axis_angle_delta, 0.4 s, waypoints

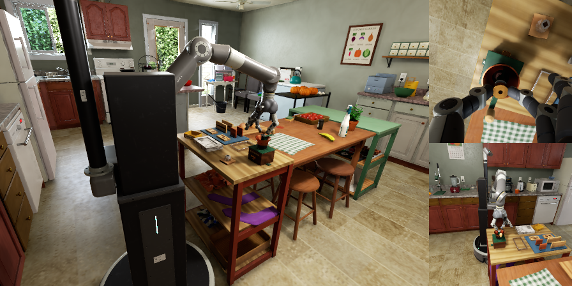R 94 -649 990, 0 0 -100, 91 41 0, 24, tips 0 -25 175, 30 94 176, 0 22 177, -30 108 170. Base. Camera -796 77 1362, 83 -40 -38, -42 -91 3

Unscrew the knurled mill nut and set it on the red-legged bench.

position: 0.2 0.3 0.9; rotation: -0.04 -0.17 -0.99 0.3; gripper: 0.9; thumb: 0.0 1.2 -0.4; index: 0.0 0.0 0.0; middle: 0.0 -1.9 -0.7; ring: 0.0 0.0 0.0
base: 0.0 0.0 0.0
